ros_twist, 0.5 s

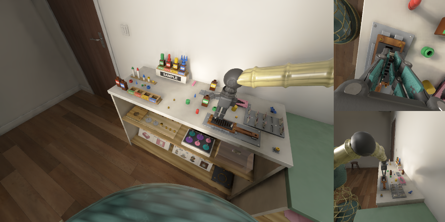R 663 -196 67, 1 -1 -100, 94 -34 1, 12. Base. Head 10 45. Camera 130 13 592, 69 12 -71, 17 -99 0

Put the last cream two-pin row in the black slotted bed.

twist: {linear: {x: -0.003, y: 0.017, z: -0.020}, angular: {x: 0.00, y: 0.00, z: 0.00}}
gripper: {position: 0.008}
cmd_vel: {linear: {x: 0.000, y: 0.000}, angular: {z: 0.000}}
head: {pan: 0.00, tilt: 0.00}
